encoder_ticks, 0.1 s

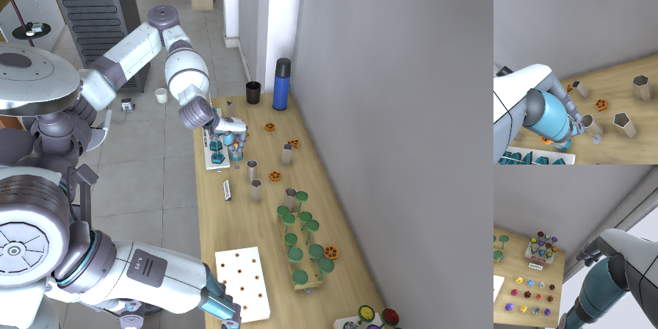R joints 120 90 -43 121 -87 113 -137, 407 -499 1447, 0 0 -100, 96 -27 0, 119, tips 21 -14 152, 30 130 154, 6 130 155. L joints 130 53 -112 139 54 -93 114, 569 192 1091, 8 3 -100, -89 -46 -8, 0, tips 21 -49 153, 25 -68 155, 9 -55 83. Torso joints 499. Base. Camera 473 -688 1931, 10 68 -72, 99 -15 0
3414,3068,1561,3429,1056,3331,489,119,21,-14,152,30,130,154,6,130,155,3527,2653,769,3629,2661,989,3347,0,21,-49,153,25,-68,155,9,-55,83,499,0,0,2048

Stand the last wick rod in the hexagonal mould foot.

3412,3069,1559,3430,1055,3330,489,119,21,-14,152,30,130,154,6,130,155,3558,2771,745,3661,2634,1042,3237,0,22,-55,152,26,-61,154,9,-55,84,500,0,0,2048
